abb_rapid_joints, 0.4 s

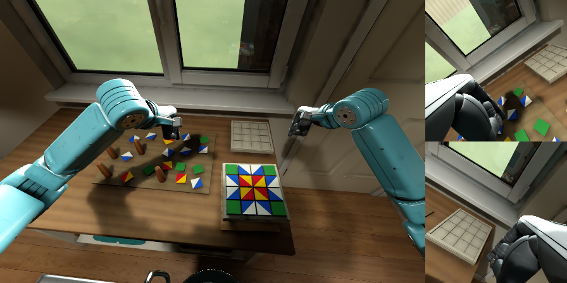R joints 45 35 -28 106 37 -85 42, 557 -219 980, 2 22 -98, 100 -7 0, 0, tips 21 44 80, 17 48 124, 6 43 74. L joints 50 34 -40 125 34 -100 60, 480 149 1010, 1 -15 -99, -100 -5 0, 0, tips 21 -44 80, 18 -48 125, 6 -43 74. Torso joints 327. Base. Head 5 48. Camera 140 7 1381, 66 6 -74, 9 -100 0
T_ROB_R: MoveAbsJ [44.5,34.8,-27.6,106.1,36.8,-84.6,42.0], vmax, fine, tool0;
T_ROB_R: g_MoveTo 0.0;
T_ROB_R: Set_thumb [20.8,43.9,80.3];
T_ROB_R: Set_index [17.2,47.6,124.4];
T_ROB_R: Set_middle [6.3,43.4,74.3];
T_ROB_L: MoveAbsJ [50.2,34.2,-40.2,125.2,33.9,-100.5,59.8], vmax, fine, tool0;
T_ROB_L: g_MoveTo 0.0;
T_ROB_L: Set_thumb [21.0,-44.2,80.1];
T_ROB_L: Set_index [17.5,-47.7,124.5];
T_ROB_L: Set_middle [6.2,-43.3,74.3];
Set_torso [327.4];
Set_base [0.0,0.0,0.0];
Set_head [5.2,48.1];

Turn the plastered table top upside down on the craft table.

T_ROB_R: MoveAbsJ [38.5,30.0,-21.8,80.2,44.6,-55.6,31.0], vmax, fine, tool0;
T_ROB_R: Set_thumb [20.7,43.8,80.1];
T_ROB_R: Set_index [17.1,47.4,124.9];
T_ROB_R: Set_middle [5.5,43.7,74.8];
T_ROB_L: MoveAbsJ [48.0,22.5,-43.7,103.7,24.4,-80.2,62.5], vmax, fine, tool0;
T_ROB_L: Set_thumb [21.5,-44.7,80.7];
T_ROB_L: Set_index [17.6,-47.6,124.7];
T_ROB_L: Set_middle [6.2,-43.3,74.2];
Set_base [-0.1,0.0,0.0];
